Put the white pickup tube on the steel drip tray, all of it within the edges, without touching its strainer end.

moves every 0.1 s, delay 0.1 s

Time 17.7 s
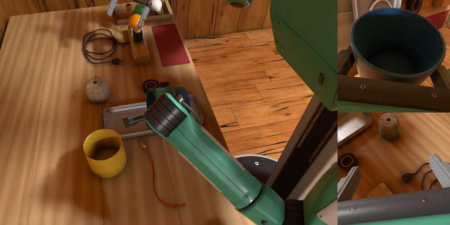C550 R458641472461563433410486540110e567635514 L496656380497570571495429570106e567659293

L490504455492498517500
L490503454493498517500
L490504454493498517500
L490504453492498518500
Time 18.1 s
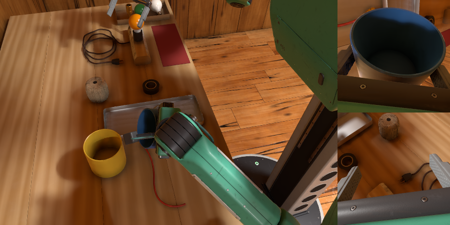C550 R458641472461563433410486540110e567635514 L491658364480574564508436577106e572657282

L490503455492498518500
L489503457492497518500
L487503460492497517500
L483504466492497517500
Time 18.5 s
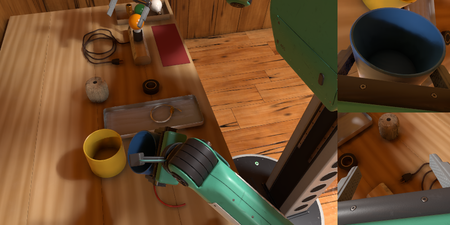C550 R458641472461563433410486540110e567635514 L487660345459573554521450584106e582655270

L480506472492497517500
L477506477492496518500
L476506480492496518500
L475505481492496518500
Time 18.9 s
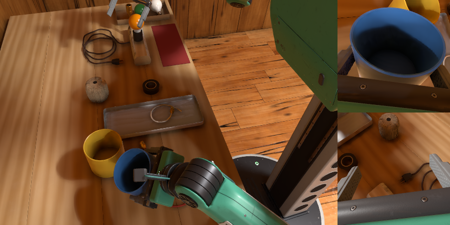C550 R458641472461563433410486540110e567635514 L477663332437565542528468591106e590654266

L475506481492496517500
L476507482492496517500
L476508482492496517500
L478512483493496516500
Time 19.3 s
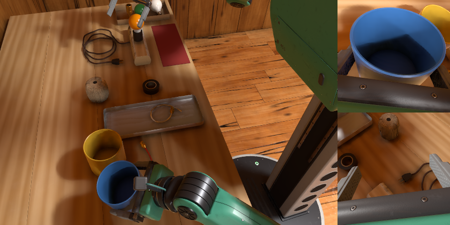C550 R458641472461563433410486540110e567635514 L467666325422554532529484595106e592656268

L481516486494497514500e506512521
L487518490496498509500e506513525
L493516494498498505500e505511524
L497513497e504508518
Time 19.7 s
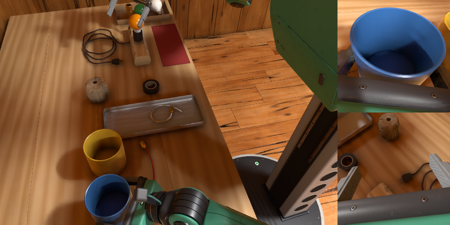C550 R458641472461563433410486540110e567635514 L459672319412541525527498596106e595660275

L500510499e503506512
L501505499e501503507
hold
L501499500500500501500
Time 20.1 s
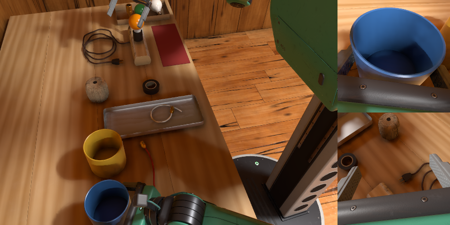C550 R458641472461563433410486540110e567635514 L458677319411539524525500597106e596662281

hold
hold
L501499499500500500510
hold
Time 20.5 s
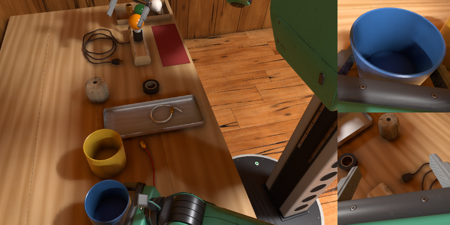C550 R458641472461563433410486540110e567635514 L458677319411539524525500597106e596662281

L502499499
L507497498e506502504
L513495496e513505509
L521491495e521507513
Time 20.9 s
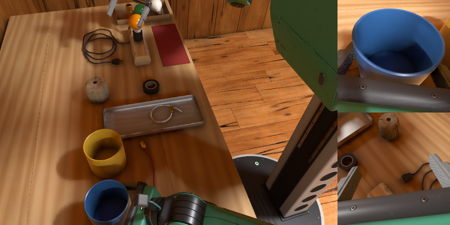C550 R457641472461563433410486540110e567635514 L459676318411539524526500597110e599663283

L527487493500500499500e525504508
L530483492499500496500
L529480491498500493500
L527476493497500489500
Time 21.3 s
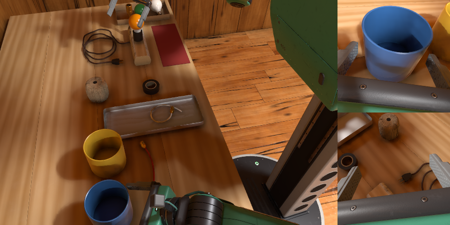C550 R458641472460563433410486540110e567635514 L469672316412541523526500597110e607664284

L525474493496500485500
L521475494496500485500
L518479495496500487500e484491478
L514485496497500491500e487491480
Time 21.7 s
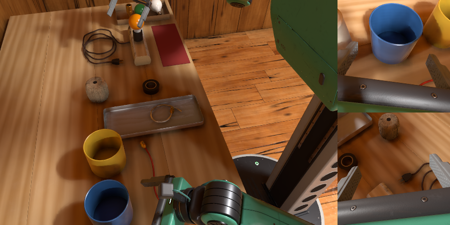C550 R458641472461563433410486540110e567635514 L479661313422559521526500597110e605661277

L510490497498500494500
hold
L502498499500500499500
hold
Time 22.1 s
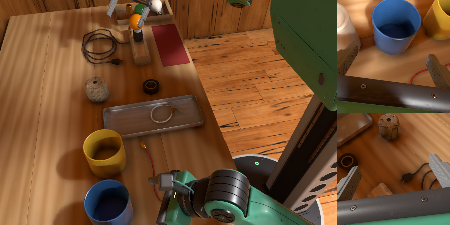C550 R458641472461563433410486540110e567635514 L482658312427565519526501597110e603660274

hold
hold
hold
hold
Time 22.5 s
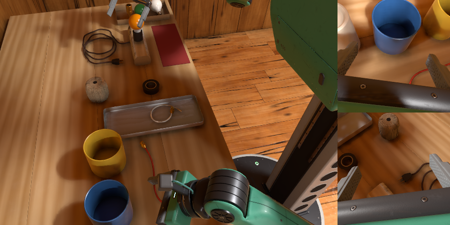C550 R458641472461563433410486540110e567635514 L482658312427565519526500597110e603659274

hold
hold
hold
hold
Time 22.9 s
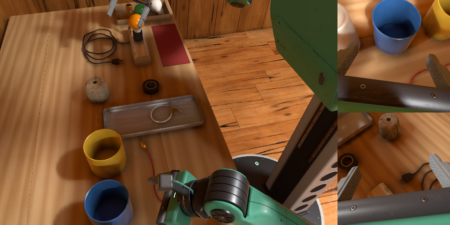C550 R458641472461563433410486540110e567635514 L482658312427565519526500597110e603659274

done
